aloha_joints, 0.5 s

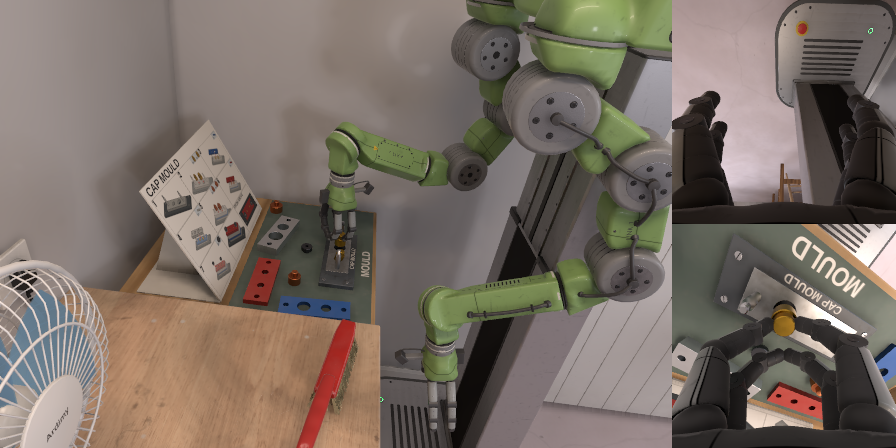R joints -13 -40 57 90 128 137 22, 353 -135 871, 0 0 -100, -49 87 0, 18, tips 18 -16 146, 18 17 146, -18 6 143, -18 -7 142. L joints -8 -65 38 91 156 88 -108, 97 190 695, -17 0 -99, 0 -100 0, 126, tips 18 74 147, 18 -74 147, -18 -74 147, -18 74 147. Torso joints 759. Base. Camera 368 857 1520, -1 -85 -53, -99 -5 10
[-0.140, -1.138, 0.662, 1.596, 2.714, 1.535, -1.890, 1.00, 0.018, 0.074, 0.147, 0.018, -0.074, 0.147, -0.018, -0.074, 0.147, -0.018, 0.074, 0.147, -0.226, -0.691, 0.996, 1.567, 2.241, 2.384, 0.382, 0.14, 0.018, -0.016, 0.146, 0.018, 0.017, 0.146, -0.018, 0.006, 0.143, -0.018, -0.007, 0.142, 0.759, 0.000, 0.000, 0.000]

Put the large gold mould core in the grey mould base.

[-0.140, -1.138, 0.662, 1.595, 2.714, 1.535, -1.890, 1.00, 0.018, 0.074, 0.147, 0.018, -0.074, 0.147, -0.018, -0.074, 0.147, -0.018, 0.074, 0.147, -0.226, -0.683, 0.976, 1.564, 2.256, 2.366, 0.388, 0.03, 0.018, -0.005, 0.142, 0.018, 0.001, 0.140, -0.018, 0.000, 0.140, -0.018, -0.002, 0.140, 0.759, 0.000, 0.000, 0.000]
